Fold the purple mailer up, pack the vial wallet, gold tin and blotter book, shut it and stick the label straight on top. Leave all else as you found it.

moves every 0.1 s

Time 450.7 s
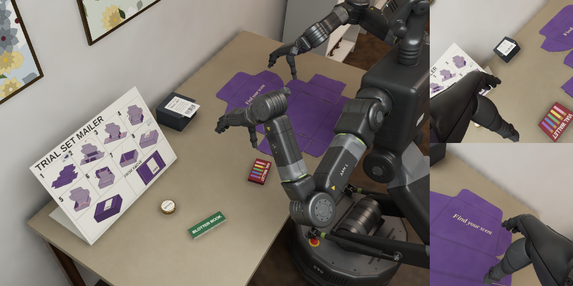C547 R565742573500600500425500566096t515488623i521606624m504606625r487607622l472604602e635700617 L519725465500600500575500434096t515512623i521394624m504394625r487393622l472396602e566730401

R501499500 L501499500
R502495500e500491498 L502495500
R502487500e503478497 L502487500e496499507
R502477500501500501500e506467495 L502478499501500501500e494495510
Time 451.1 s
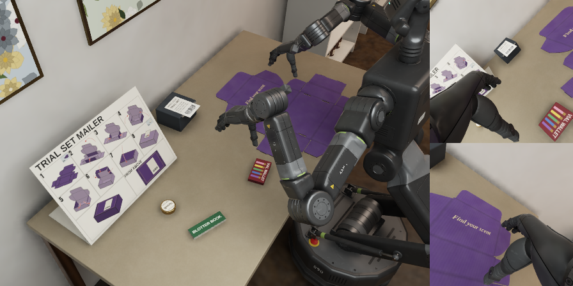C547 R565739573500600500425500566096t515488623i521606624m504606625r487607622l472604602e636696617 L519722465500600500575500434096t515512623i521394624m504394625r487393622l472396602e565729402

R502474500e507464494 L502474500e494488509
R502476500e506467494 L502475500e495484507
R500479501499500500500e505471494 L501478501499500500500e496484507
R500487501e504477495 L500486502e499490506
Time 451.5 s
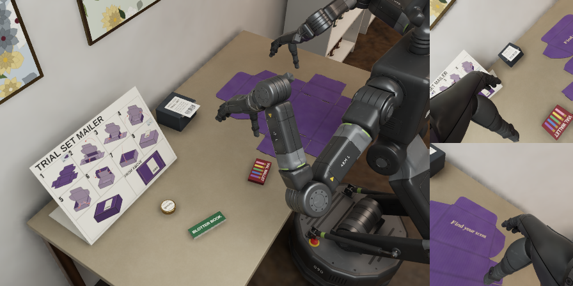C547 R565729573500600500425500566096t515488623i521606624m504606625r487607622l472604602e639681614 L519712465500600500575501434096t515512623i521394624m504394625r487393622l472396602e563723406

Re501488497 Le499499507
R500500501 L500500501
L500500501500500500500
R501498500500500500500
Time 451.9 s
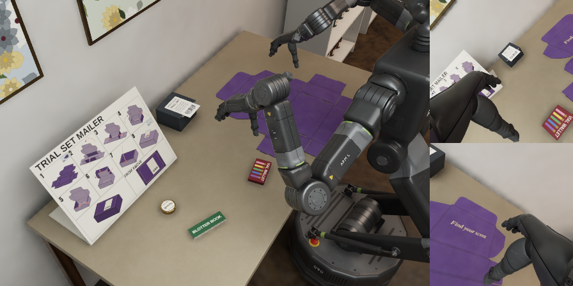C547 R564729573500600500425500566096t515488623i521606624m504606625r487607622l472604602e640678614 L518712465500600500575500434096t515512623i521394624m504394625r487393622l472396602e563723407

R502498500
B499500500
L502498500 B492499503
B479497509
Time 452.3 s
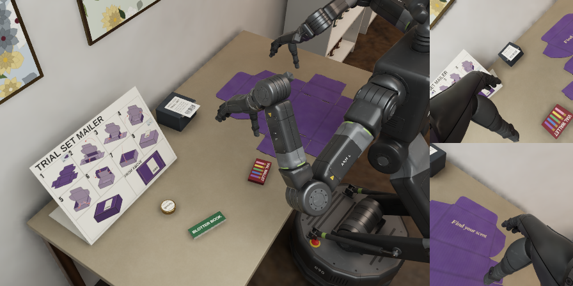C547 R565730572500600500424501566096t515488623i521606624m504606625r487607622l472604602e640678613 L520712464500600500575500434096t515512623i521394624m504394625r487393622l472396602e564723406

B466495515
B454494519
B446492522
B442491524
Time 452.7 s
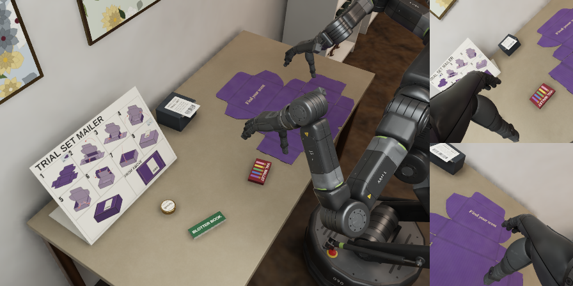C547 R580728554500600500421500561096t515488623i521606624m504606625r487607622l472604602e650678602 L541712444500600500579500439096t515512623i521394624m504394625r487393622l472396602e585723392

B441491524
B444492523
B450493521
B460495517
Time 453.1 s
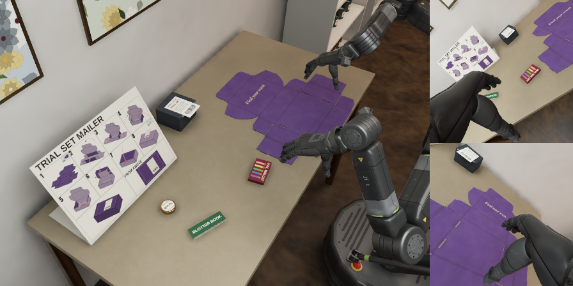C547 R596728537500600500417500556096t515488623i521606624m504606625r487607622l472604602e663678588 L565711423500600500583501444096t515512623i521394624m504394625r487393622l472396602e613723374

B472496511
B486498506
hold
hold
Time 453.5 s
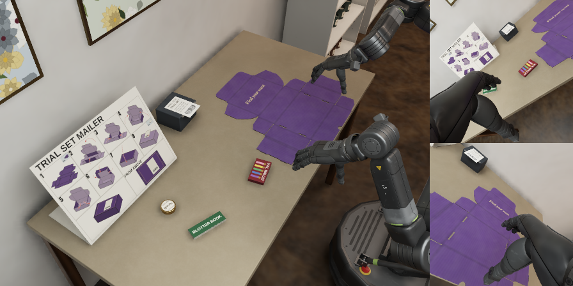C547 R600729533500600500416500554096t515488623i521606624m504606625r487607622l472604602e668678584 L571712419500600500584500446096t515512623i521394624m504394625r487393622l472396602e622722368

hold
hold
hold
hold
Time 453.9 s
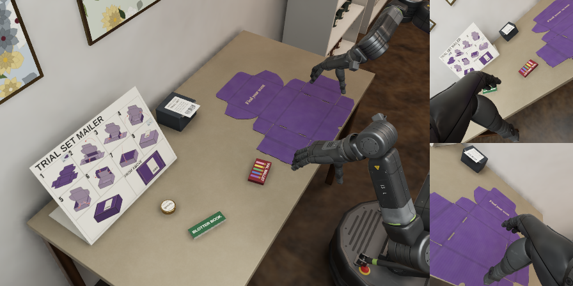C547 R600729533500600500416500554096t515488623i521606624m504606625r487607622l472604602e668678584 L570712419500600500584500446096t515512623i521394624m504394625r487393622l472396602e622723369

hold
hold
hold
Ri499500500m500491500r500498500
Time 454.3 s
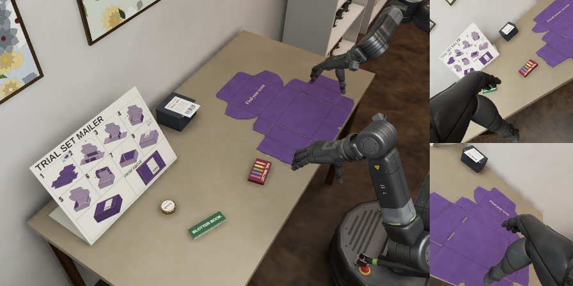C547 R600729533500600500416500554096t515488623i521606624m504606625r487607622l472604602e668678584 L570712419500600500584500446096t515512623i521394624m504394625r487393622l472396602e622723369

Ri497500500m500470494r500475500l501490505
Ri495500500m501447474r501445484l504460505
Ri495500500m502450453r502441459l507438483
Rm502471457r502462446l506448456
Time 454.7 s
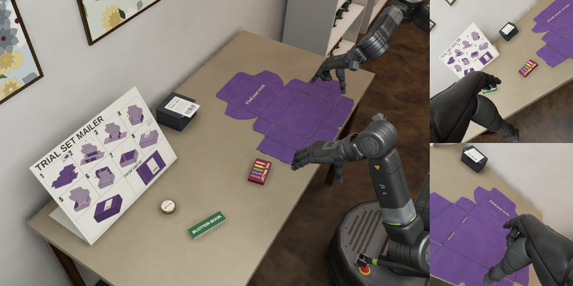C547 R600729533500600500416500554073t515488623i516605624m505547589r489545593l477549598e668678584 L570712419500600500584500446096t515512623i521394624m504394625r487393622l472396602e622723369

Rr501488462l503476456
Rl500498474
Rm500499498l500501494
Rr501500499l501500498
Rl501500498 L501499501
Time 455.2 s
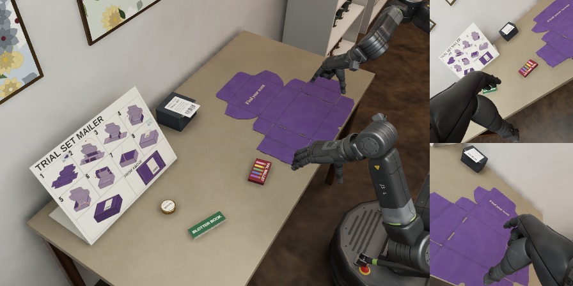C547 R600729533500600500416500554072t515488623i515605624m506544574r490540567l479538562e668678584 L570712419500600500584500446096t515512623i521394624m504394625r487393622l472396602e622723369

L499501502501501500500
L497504504502502499500
L494508506503503497500e497509507
L492511509505504496500e495513511
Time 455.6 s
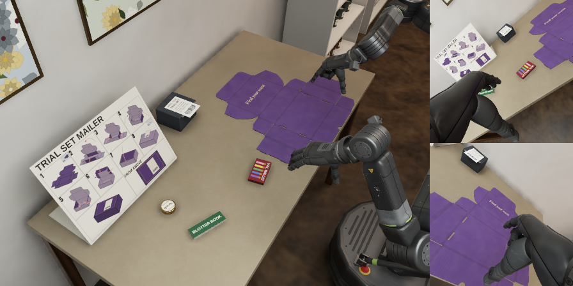C547 R600729533500600500416500554072t515488623i515605624m506543574r490540566l479539560e668678584 L568715421503600504582500443096t515512623i521394624m504394625r487393622l472396602e622724370

L489514514506506496500e495515513
L487518519507507496500e494517516
L486520524508508496500e492519520
L485523530509510496500e490520524
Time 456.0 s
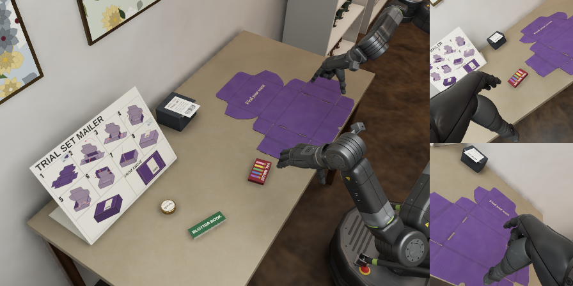C547 R600729533500600500416500554072t515488623i515605624m506543574r490540566l479539560e668678584 L562723430511598514575501434096t515512623i521394624m504394625r487393622l472396602e618731377

L483524538510512496500e488520528
L484526546510513496500e486519533
L486525554510515497500e485517537
L488523562509516498500e483514541
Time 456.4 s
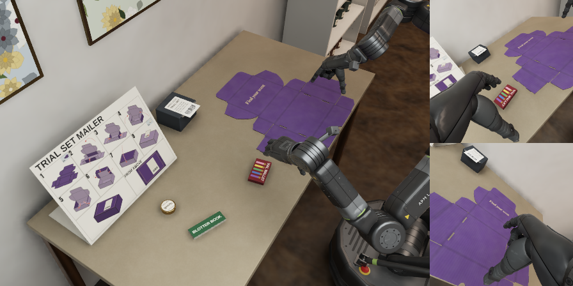C547 R599729533500600500416500554072t515488623i515605624m506543574r490540566l479539560e668678584 L555734452521595525559508420096t515512623i521394624m504394625r487393622l472396602e612739390

L491521570509517500500
L495519576508518501500
L500515581506519503500e481501549
L506510584505520505500e480495550
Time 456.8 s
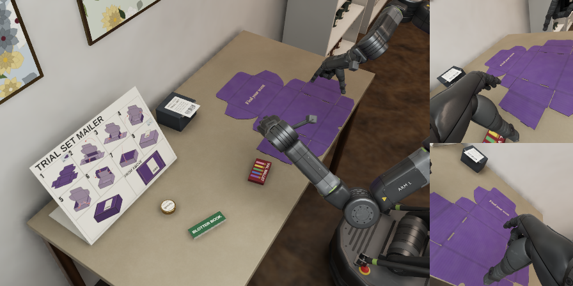C547 R599729533500600500416500554072t515488623i515605624m506543574r490540566l479539560e668678584 L553742485527592527535517408096t515512623i521394624m504394625r487393622l472396602e603741411

L511506584504519506500e482491550
L515504582502519508500e484487551
L517501577501518510500e486483549
L519499572500517512500e488480547
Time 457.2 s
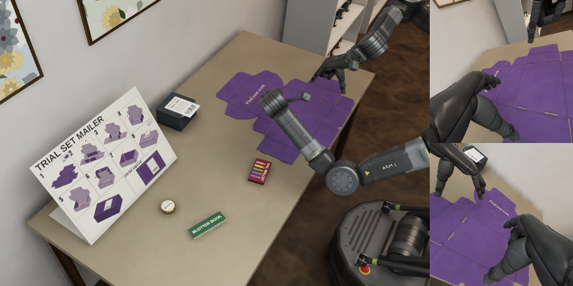C547 R599729533500600500416500554072t515488623i515605624m506543574r490540566l479539560e668678584 L558744520523595521505521402096t515512623i521394624m504394625r487393622l472396602e595735433

L519497565499516513500e490477544
L519496558498515513500e493475541
L517496550498514514500e495474537
L515496542498512514500e497475532
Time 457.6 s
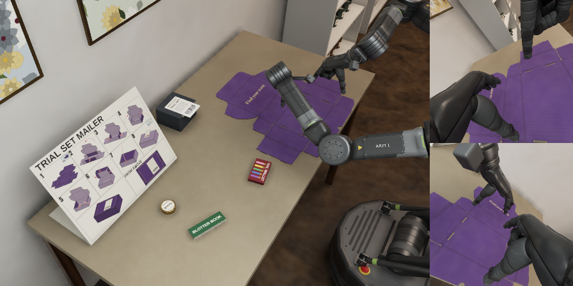C547 R600729533500600500416500554072t515488623i515605624m506543574r490540566l479539560e668678584 L563744541510598514482516403096t515512623i521394624m504394625r487393622l472396602e591725451

L512495536498510514500e499477528
L509495529498509513500e500479525
L506495522498507511500e500481520
L505495517498505509500e501485516
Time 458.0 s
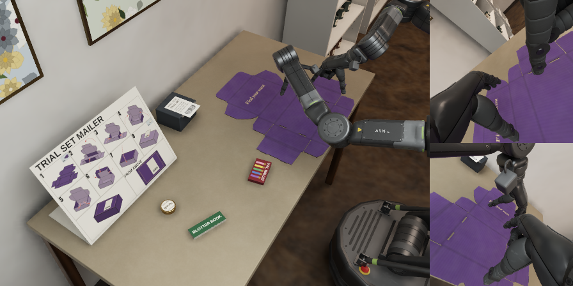C547 R600729533500600500416500554072t515488623i515605624m506543574r490540566l479539560e668678584 L566742555492599509465506406096t515512623i521394624m504394625r487393622l472396602e591715461

L504496512499504507500e502489512
L502497507499503504500e502492507
L501497503500501502500
hold
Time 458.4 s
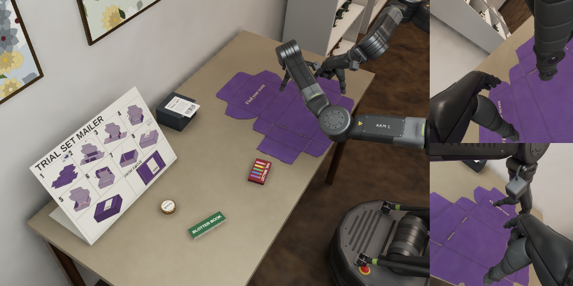C547 R600729533500600500416500554072t515488623i515605624m506543574r490540566l479539560e668678584 L567742558487599508462503408096t515512623i521394624m504394625r487393622l472396602e591712465

hold
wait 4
L502498499
hold
hold
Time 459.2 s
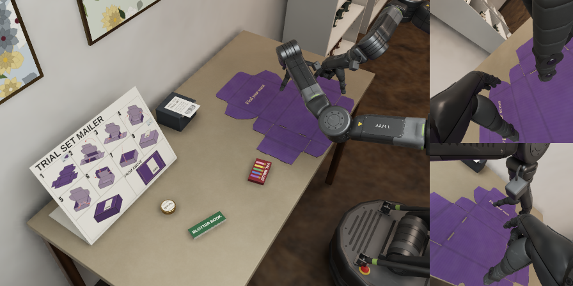C547 R600729533500600500416500554072t515488623i515605624m506543574r490540566l479539560e668678584 L567741558487599508462503408096t515512623i521394624m504394625r487393622l472396602e591712464

L501499499
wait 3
R501500498499500500500
R501501495496500500500
R502503490492500501500
R503506486489501501500
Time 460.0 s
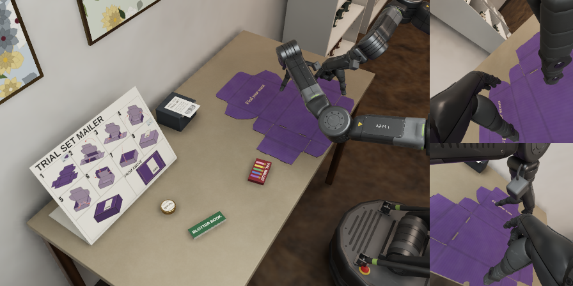C547 R600730531500600494416503554072t515488623i515605624m506543574r490540566l479539560e668680585 L567741558487599508462503408096t515512623i521394624m504394625r487393622l472396602e591712464

R503507481485501500500e503510504
R503507476481502500500e504511505
R505505472477503500500e506516507
R506504469473503500500e507521507
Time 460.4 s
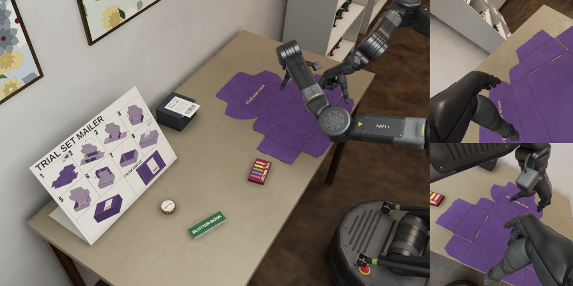C547 R601733520500594467418519554072t515488623i515605624m506543574r490540566l479539560e669685587 L567741558487599508462503408096t515512623i521394624m504394625r487393622l472396602e591712464

R507500467470505500500e509523508
R508495464466506498500e510525508
R508490464462508497500e512527508
R508483466459509495500e515529508 L501498499
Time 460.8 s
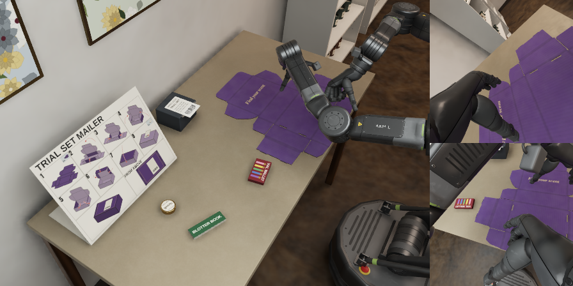C547 R604731503497567426423546545072t515488623i515605624m506543574r490540566l479539560e673695590 L567741558487599508462503408096t515512623i521394624m504394625r487393622l472396602e591712464

R508476470457511494500e517531507
R507469477455512492500e519532506
R506464485451513490500e522533506
R504459495450513489500e524533505
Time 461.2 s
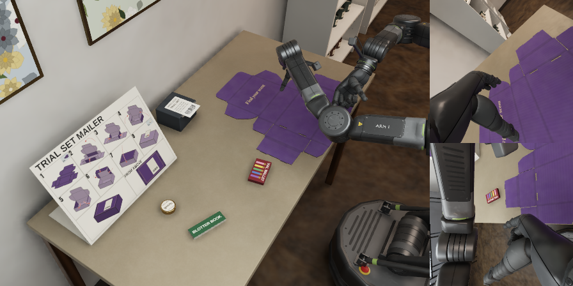C547 R607716492486508401438577515072t515488623i515605624m506543574r490540566l479539560e681708593 L567741558487599508462503408096t515512623i521394624m504394625r487393622l472396602e591712464

R502456507448514487500e526533504
R500456520446514486500e529532502
R499459531444513484500e530531501
R500463534442511480500
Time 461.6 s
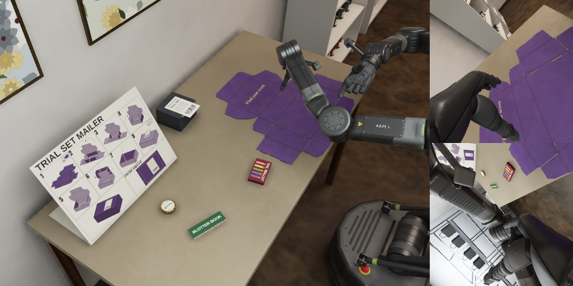C547 R605695501461442428454580461072t515488623i515605624m506543574r490540566l479539560e693721594 L567741558487599508462503408096t515512623i521394624m504394625r487393622l472396602e591712464

R501473524440504474500
R500482509439496470500
R497491500439492468500e494517488
R494497502439491467500e491514487
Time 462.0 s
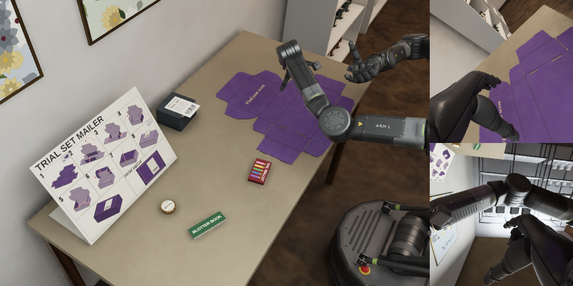C547 R603686511429431489484532407072t515488623i515605624m506543574r490540566l479539560e695727592 L567741558487599508462503408096t515512623i521394624m504394625r487393622l472396602e591712464

R490500512441494470500e492513489
R486503523446500475500e492510491
R485510529449505477500e493508491
R487518529452508478500e493507492
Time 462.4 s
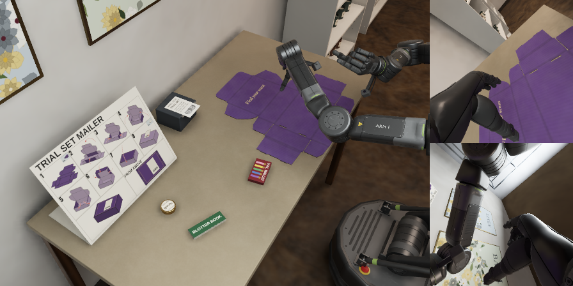C547 R596690521407476529484457411072t515488623i515605624m506543574r490540566l479539560e692731588 L567741558487599508462503408096t515512623i521394624m504394625r487393622l472396602e591712464

R491525527455509478500e494507492
R495532523458509479500e494506493
R499536519460511479500e493505493
R503540514463512479500e493505492
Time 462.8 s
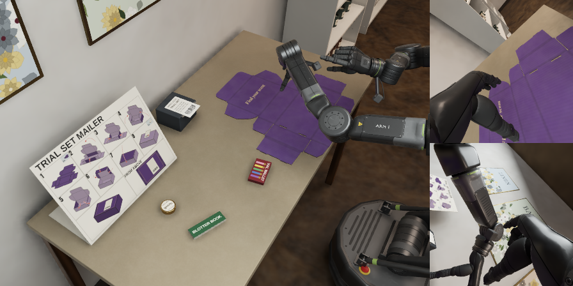C547 R594706532413530540453423457072t515488623i515605624m506543574r490540566l479539560e690734585 L567741558487599508462503408096t515512623i521394624m504394625r487393622l472396602e591712464

R507541510466513479500e493505492
R512540507470513480500e494504493
R516538504473514481500e494504494
R519536502477514482500e494503494
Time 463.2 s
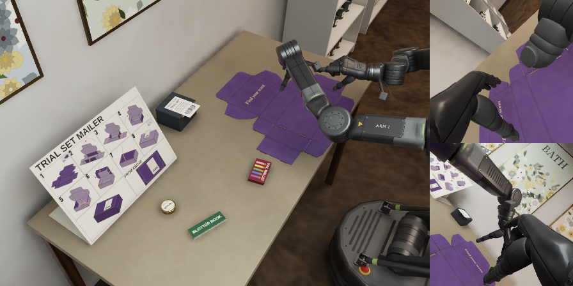C547 R599726535436571530427432504072t515488623i515605624m506543574r490540566l479539560e688736582 L567741558487599508462503408096t515512623i521394624m504394625r487393622l472396602e591712464

R521533500480513482500e494503494
R522529498483513483500e495503494
R522525498486512485500e495502495
R521521498489511486500e496502496
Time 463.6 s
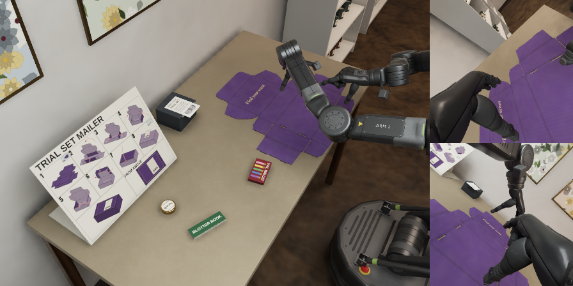C547 R609740535461590519416457534072t515488623i515605624m506543574r490540566l479539560e687738580 L567741558487599508462503408096t515512623i521394624m504394625r487393622l472396602e591712464

R520518498491510488500e496502496
R518513497493508490500e496501497
R516511498495507491500e497501497
R513507499496506493500e497501497
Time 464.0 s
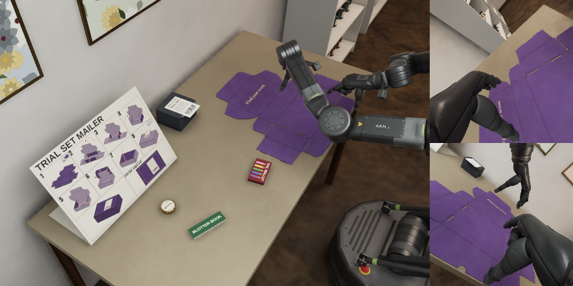C547 R617747534478597512416475548072t515488623i515605624m506543574r490540566l479539560e685739579 L567741558487599508462503408096t515512623i521394624m504394625r487393622l472396602e591712464

R510505499497504495500e498501498
R507503498499502496500e499500499
Re499499499
hold
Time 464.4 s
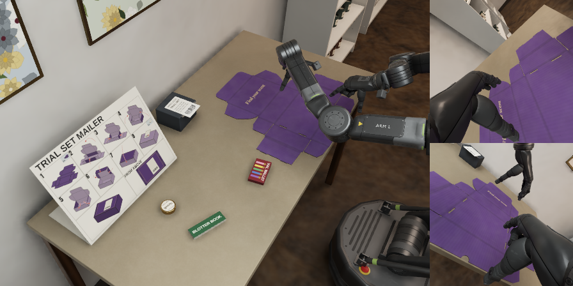C547 R620749534484598511417481552072t515488623i515605624m506543574r490540566l479539560e685739578 L567741558487599508462503408096t515512623i521394624m504394625r487393622l472396602e591712464

hold
R501499500
hold
Rt500502501i500492502
R501502499t500507502i500487502 L501501499
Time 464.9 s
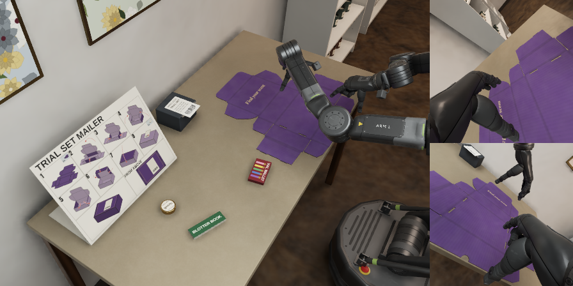C547 R620749534484598511417481552068t515489623i515601625m506543574r490540566l479539560e685739578 L567741558487599508462503408096t515512623i521394624m504394625r487393622l472396602e591712464

R501505499t500512501i500484497 L501505499
R501507500499501500500t500513501i500488494 L501507499
R501507500i500489487 L501508499
R501508500t500505497i501490485 L501509499
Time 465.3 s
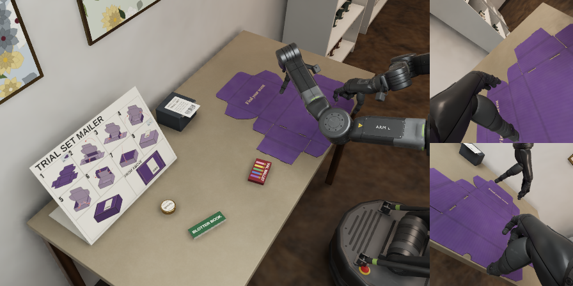C547 R621753534484598510417481553045t515503625i515582615m506543574r490540566l479539560e687740578 L567745558487599508462503408096t515512623i521394624m504394625r487393622l472396602e592713464

R501509499t500506492i500497492 L501509500
R501510499t500509486i501497495 L501509500
R501510499t500511484 L501510499
R501510500t500506496 L501510499
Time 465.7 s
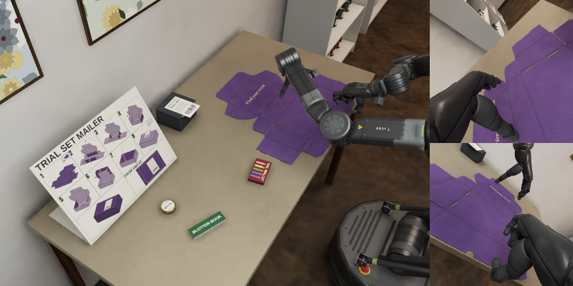C547 R621757534484598510417481553031t516515610i516577608m506543574r490540566l479539560e689742578 L567750558487599508462503408096t515512623i521394624m504394625r487393622l472396602e592716464

R501509500t500507502i501492498m500500498r500500498l500501498 L500509499
R500508499t501502497i499500500m500500501r499500500l500501500 L501508500
R500507499t500502497i500498499m500500499r500500499l500500499 L501507499
R501507500t500499495i499504501m500500501r500500501l500500501 L501507499
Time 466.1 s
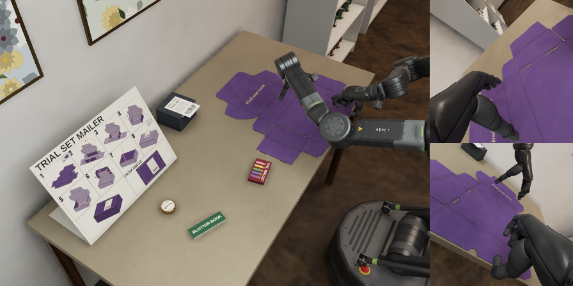C547 R621761534484598510417481553026t516518609i516574607m506543574r490540565l479539559e691743578 L567753558487599508462503408096t515512623i521394624m504394625r487393622l472396602e593718464

R501507500 L500506499
R501506499 L501505500
R501505499i500501500e501499502 L501505500
R500504500 L501505499
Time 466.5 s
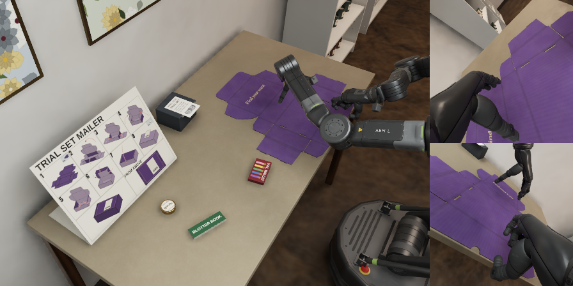C547 R621764534484598510417481553028t516517607i516577608m506543574r490540566l479539560e692744578 L567756558487599508462503408096t515512623i521394624m504394625r487393622l472396602e594719464

R500503500 L500503499
R501502499 L500501499
hold
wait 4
R501498499
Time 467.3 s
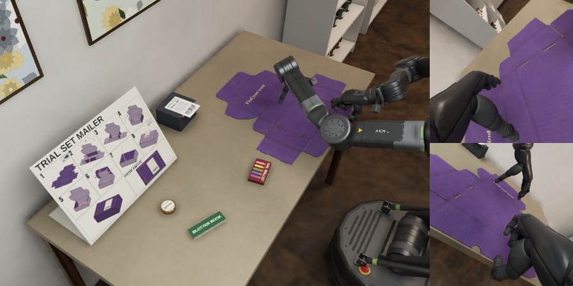C547 R621765534484598510417481553028t516517607i516577608m506543574r490540566l479539560e693744578 L567757558487599508462503408096t515512623i521394624m504394625r487393622l472396602e594720464

hold
hold
hold
Re502505496
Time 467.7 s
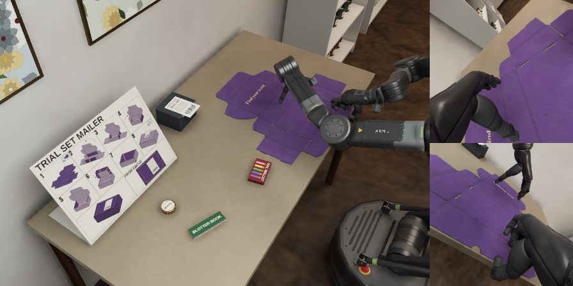C547 R621765534484598510417481553028t516517607i516577608m506543574r490540566l479539560e693744578 L567757558487599508462503408096t515512623i521394624m504394625r487393622l472396602e594720464

R500498499e508516487
Re513524479
Re514526475
Re514526472
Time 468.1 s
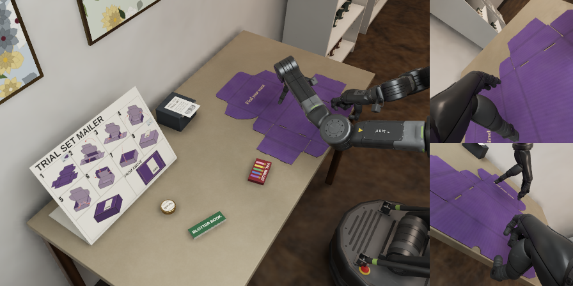C547 R621765533484598510417482553028t516517607i516577608m506543574r490540566l479539560e697753570 L567757558487599508462503408096t515512623i521394624m504394625r487393622l472396602e594719463

Re514524470
Re513522469
Re510516475
hold
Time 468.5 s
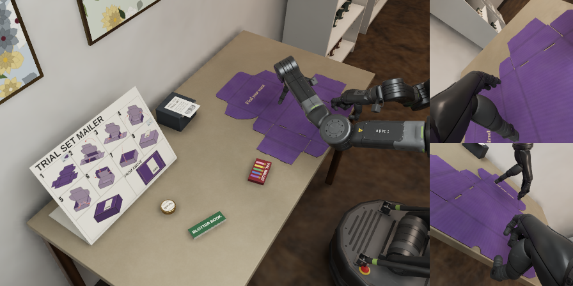C547 R621765533484598510417482553028t516517607i516577608m506543574r490540566l479539560e703762558 L567757558487599508462503408096t515512623i521394624m504394625r487393622l472396602e594720464

hold
R501501500 L500502501
R501509500499500499500 L499516506
R500516499498500497500 L499529510
